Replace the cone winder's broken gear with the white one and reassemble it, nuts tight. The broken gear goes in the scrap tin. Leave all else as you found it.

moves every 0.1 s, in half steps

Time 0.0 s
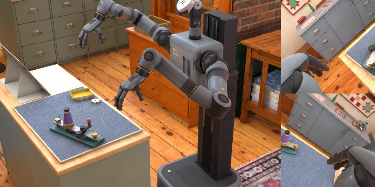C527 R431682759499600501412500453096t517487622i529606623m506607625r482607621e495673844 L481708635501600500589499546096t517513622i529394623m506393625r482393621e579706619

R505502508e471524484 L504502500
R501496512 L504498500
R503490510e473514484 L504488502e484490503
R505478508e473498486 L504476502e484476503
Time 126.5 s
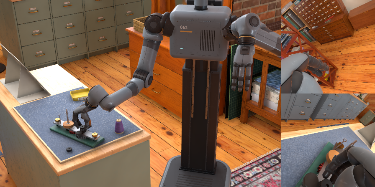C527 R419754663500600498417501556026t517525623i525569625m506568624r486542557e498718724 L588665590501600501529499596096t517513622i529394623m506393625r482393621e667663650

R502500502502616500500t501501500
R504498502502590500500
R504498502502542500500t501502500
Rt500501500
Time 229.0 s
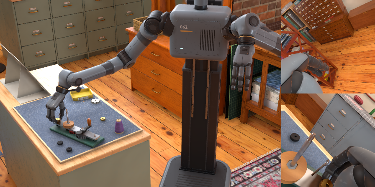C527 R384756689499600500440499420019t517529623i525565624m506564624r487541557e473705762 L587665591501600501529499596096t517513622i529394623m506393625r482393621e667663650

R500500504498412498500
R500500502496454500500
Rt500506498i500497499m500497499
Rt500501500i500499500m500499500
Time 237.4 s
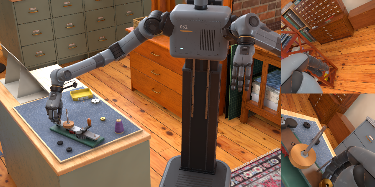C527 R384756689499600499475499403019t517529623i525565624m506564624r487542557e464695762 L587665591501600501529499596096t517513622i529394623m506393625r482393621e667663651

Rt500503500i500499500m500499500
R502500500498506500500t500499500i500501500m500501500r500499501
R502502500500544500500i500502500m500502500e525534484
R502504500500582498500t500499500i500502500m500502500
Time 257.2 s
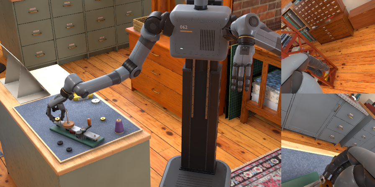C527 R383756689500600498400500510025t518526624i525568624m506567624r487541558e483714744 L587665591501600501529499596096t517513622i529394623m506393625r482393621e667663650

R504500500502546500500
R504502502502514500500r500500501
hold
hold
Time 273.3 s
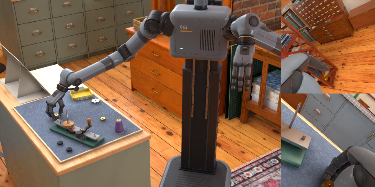C527 R377764714499600499420498440017t517531623i525562624m506566625r486543557e477701773 L587665591501600501529499596096t517513622i529394623m506393625r482393621e667663650

R502504504
R502506502
R502506502
R502506502
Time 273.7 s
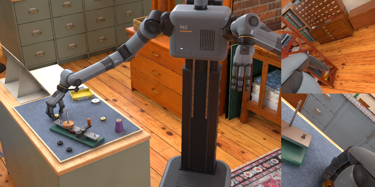C527 R377766714499600499420498441017t517531623i525562624m506566625r486543557e477702772 L587665591501600501529499596096t517513622i529394623m506393625r482393621e667663650

R502506502
R502504502
R502498502
hold
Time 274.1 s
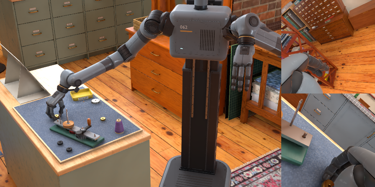C527 R377766714499600499420498440017t517531623i525562624m506566625r486543557e477702772 L587665591501600501529499596096t517513622i529394623m506393625r482393621e667663650

hold
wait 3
R502502502t501514496m500489495
Rt501506498i500498499m500495498
Rt500499500i500501500m500501500
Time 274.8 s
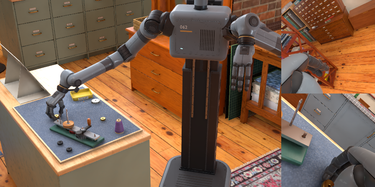C527 R377766714499600499420498441017t517530623i525562624m506566624r486543557e477702772 L587665591501600501529499596096t517513622i529394623m506393625r482393621e667663650

hold
Rt500499500i500502500m500502500
Rt500498500i500502500m500502500
Rt500496500i500504500m500504500
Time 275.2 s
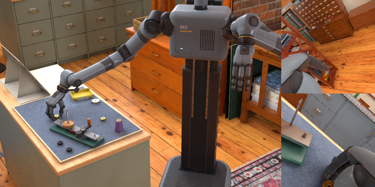C527 R377766714499600499420498440023t517528623i525564624m506569625r486543557e477702772 L587665591501600501529499596096t517513622i529394623m506393625r482393621e667663650

Rt500494500i501507500m500505500r500499504
Rm500503500r500498506
Rm500501500r500498508
Ri500502500m500499500
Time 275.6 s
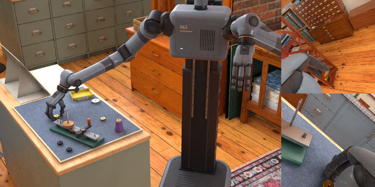C527 R377766714499600499420498440033t517522623i526571624m506573625r487540564e477702772 L587665591501600501529499596096t517513622i529394623m506393625r482393621e667663650

Rr500500504
Rr500500502
hold
hold
R502486502
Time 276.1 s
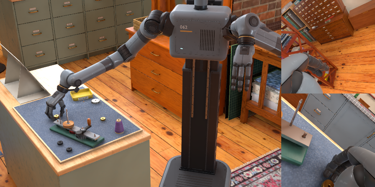C527 R377766714499600499420498440033t517522623i526572624m506572625r487540566e477702772 L587665591501600501529499596096t517513622i529394623m506393625r482393621e667663650

R502470502
R502456504
R502450504
R502458502
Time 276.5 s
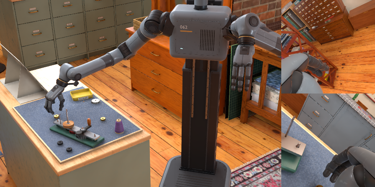C527 R377756714498600499420498440033t517522623i526572624m506572625r487540566e477700775 L587665591501600501529499596096t517513622i529394623m506393625r482393621e667663650

R502472502
R500486502
L502502504
hold
hold
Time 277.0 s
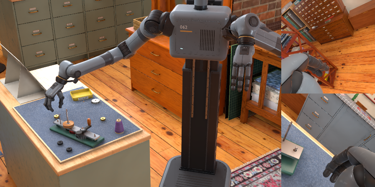C527 R377753714499600499420498440033t517522623i526572624m506572625r487540566e476699776 L587665591501600501529499596096t517513622i529394623m506393625r482393621e667663650

hold
Rt500496501i501505502m500496498
Rt500486502i502516503m500483487
Rt500474501i502525501m500474469
Rt500470498i502527498m500478459
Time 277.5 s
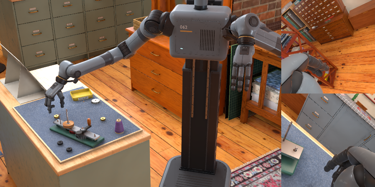C527 R377753714499600499420498440050t517504626i528591627m506550604r487540566e476699776 L587665591501600501529499596096t517513622i529394623m506393625r482393621e667663650

Rt500478496i502519496m500490468
Rm500499482
Rm500499492
Ri500501500m500499495
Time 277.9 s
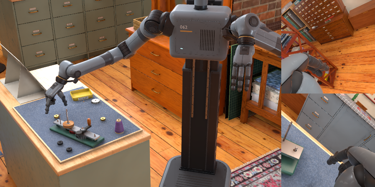C527 R377753714499600499420498440070t517488622i529605623m506545578r487540566e476699776 L587665591501600501529499596096t517513622i529394623m506393625r482393621e667663650

hold
Rt500504501i499496501
R506492498498508498500t500512502i499488501
R509482491496518496500t500512502i499488501
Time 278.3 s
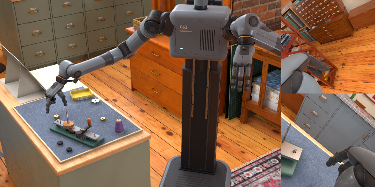C527 R377752714499600498418499442064t517491622i529600625m506544575r487540566e477699776 L587665591501600501529499596096t517513622i529394623m506393625r482393621e667663650

R515470481494530496500t500509501i499488500
R518458474494542494500t500506500i499494500
R524446470491552493500t500504500
R527438466487560493500
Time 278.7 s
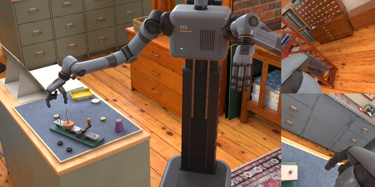C527 R381743708503600492405500469048t517502623i527589625m506544575r487540566e480704773 L587665591501600501529499596096t517513622i529394623m506393625r482393621e667663650

R529438462486564495500t500502500
R529442462488564497500
R529452462488564499500
R531462461486564499500
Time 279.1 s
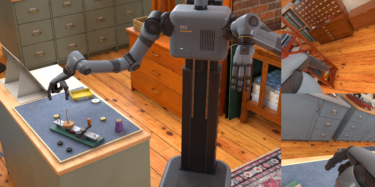C527 R388730699497598479403502524047t517504623i527589625m506544575r487540566e483711761 L587665591501600501529499596096t517513622i529394623m506393625r482393621e667663650

R533474459486564501500
R533482459488564503500e495514414
R533488459488564505500e495508412
R531492459489564507500e499504406
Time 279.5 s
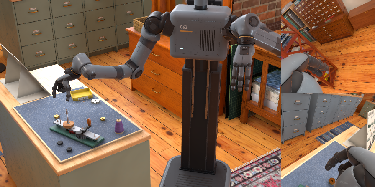C527 R394726690482595473426505567046t517504623i527589625m506544575r487540566e485715746 L587665591501600501529499596096t517513622i529394623m506393625r482393621e667663650

R533498457489564507500e500500402
R533502457491564509500e500496402
R533516459493560511500e505492407
R529536462495554508500e509490415
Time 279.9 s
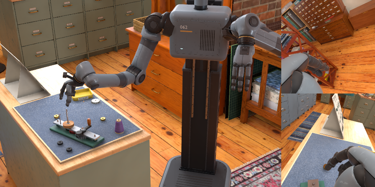C527 R400728681464591479464507593046t517504623i527589625m506544575r487540566e488716730 L587665591501600501529499596096t517513622i529394623m506393625r482393621e667663650

R520560474496536506500e509492441
R509576491498516502500e508496471
R502582502e505500488
R502578504e503500490
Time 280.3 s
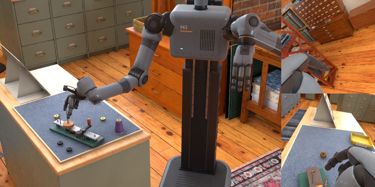C527 R401744679461590483476508597046t517504623i527589625m506544575r487540566e492717725 L587665591501600501529499596096t517513622i529394623m506393625r482393621e667663651

R502562504
R502544502
R504524500
R504508502
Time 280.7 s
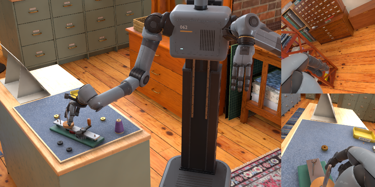C527 R401752679461590483476508597046t517504623i527589625m506544575r487540566e493717726 L587665591501600501529499596096t517513622i529394623m506393625r482393621e667663650

hold
hold
R500512502
R500524502
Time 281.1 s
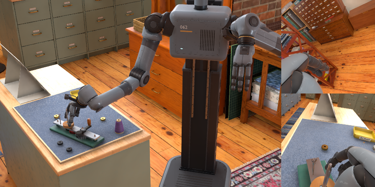C527 R401754679461590483476508597046t517504623i527589625m506544575r487540566e493717726 L587665591501600501529499596096t517513622i529394623m506393625r482393621e667663650

R502528502
R504524502
hold
R502504502
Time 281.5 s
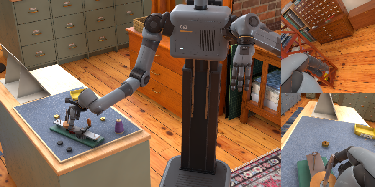C527 R401758679461590482476508597046t517504623i527589625m506544575r487540566e494718726 L587665591501600501529499596096t517513622i529394623m506393625r482393621e667664650

hold
Rt500505500i499494500
hold
Rt500505500
R502500504t500504500i499495500
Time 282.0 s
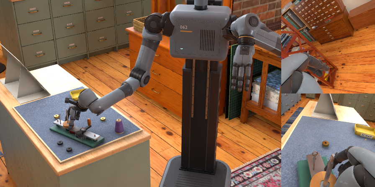C527 R401758679461590482476508597039t517508623i527584625m506544575r487540566e494718726 L587665591501600501529499596096t517513622i529394623m506393625r482393621e667664650

Rt500504500i499495500
Ri500495500
Rt500503500i500495500
hold
Rt500510500i499489499m500500497r500500498
Rt501518498i499483497r500500497
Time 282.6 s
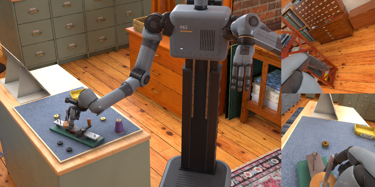C527 R401758679461590482476508597034t517511623i526579625m506544575r487540566e494718726 L587665591501600501529499596096t517513622i529394623m506393625r482393621e667664650

Rt502520498i499482497m500500497
Rt502522497i498480496m500500497r500500497
Rt503521497m500500497r500500497
Rm500500497
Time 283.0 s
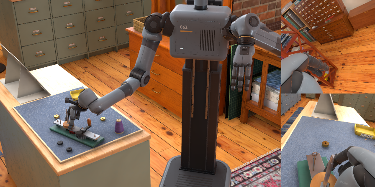C527 R401758679461590482476508597032t516513623i526578625m506544570r487540562e494718726 L587665591501600501529499596096t517513622i529394623m506393625r482393621e667664650

Rm500500497r500500497
R502492502
R502474502i498479496m500500497r500501497
R502456502
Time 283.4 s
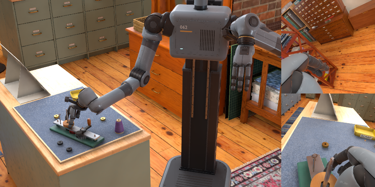C527 R401756679461590482476508597032t516513623i526578625m506544568r487540559e494718726 L587665591501600501529499596096t517513622i529394623m506393625r482393621e667664650

R502444504m500500497r500501498
R502440502
R502440502
R500440502m500501499r500501499e476486478
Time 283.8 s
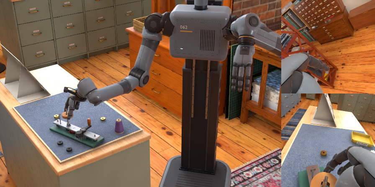C527 R401742679461590482475508597032t515513623i526578625m506544564r487541557e493717725 L587665591501600501529499596096t517513622i529394623m506393625r482393621e667664650

R500440502e474484478
R501442508e476486480
R499444516500496500500
R493460537500488500500
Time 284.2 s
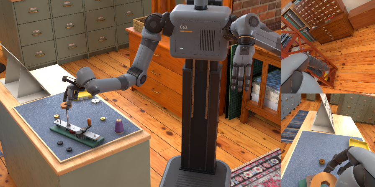C527 R401729680461590482474508596032t515513623i526578625m506545564r486542556e489716725 L587665591501600501529499596096t517513622i529394623m506393625r482393621e667664650

R487486563500482500500
R483510588500476500500
R480528602500470500500
R478544606500468500500t505521497e521506593
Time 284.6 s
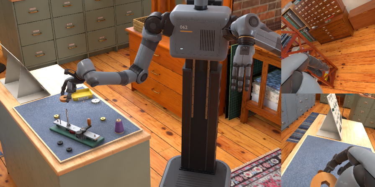C527 R397729697465590475457508590032t515513623i526578625m506545564r486542556e492718741 L587665591501600501529499596096t517513622i529394623m506393625r482393621e667664650

R478552602500468502500e523498590
R480554600500468502500e525492582
R480556600500470500500e522488576
R480556602498470500500
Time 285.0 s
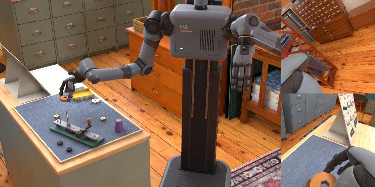C527 R392740718471590468436507577032t517513624i526578625m506545564r486542556e500717763 L587665591501600501529499596096t517513622i529394623m506393625r482393621e667663650

R478556602498470500500
R479556594500472500500
R484556580500476502500
R490560557498482502500
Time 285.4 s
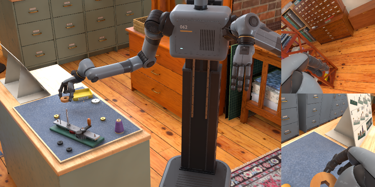C527 R388752738478590463421506562032t517513624i526578625m506545564r486542556e504712776 L587665591501600501529499596096t517513622i529394623m506393625r482393621e667663650

R494566531498490500500
R499562512e487506485
R500548502
R502530502
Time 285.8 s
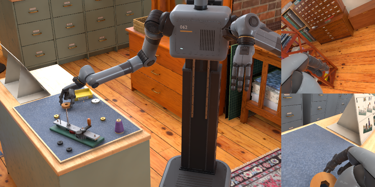C527 R386764742480590461419507558032t517513624i526578625m506545564r486542556e504712777 L587665591501600501529499596096t517513622i529394623m506393625r482393621e667663650

hold
hold
hold
R500502502
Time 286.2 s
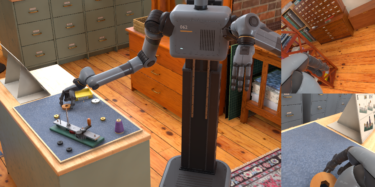C527 R387766742479590461419507558032t517513624i526578625m506545564r486542556e505712776 L587665591501600501529499596096t517513622i529394623m506393625r482393621e667663650

hold
hold
R502502502
R502506502
R502508502
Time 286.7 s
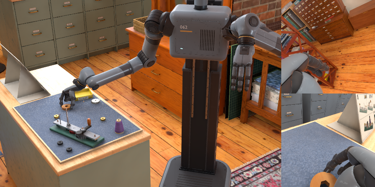C527 R386766742479590461419507558032t517513624i526578625m506545564r486542556e504712776 L587665591501600501529499596096t517513622i529394623m506393625r482393621e667663650

R502506502
R500506502
R500500502t502521497
L502502504
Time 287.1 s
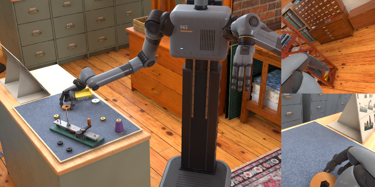C527 R387766742479590461419506558032t517513624i526578625m506545564r486542556e504712776 L588665591501600501529499596096t517513622i529394623m506393625r482393621e667663650

hold
hold
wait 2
Rt503514499i499486498
Rt501503500i500497500
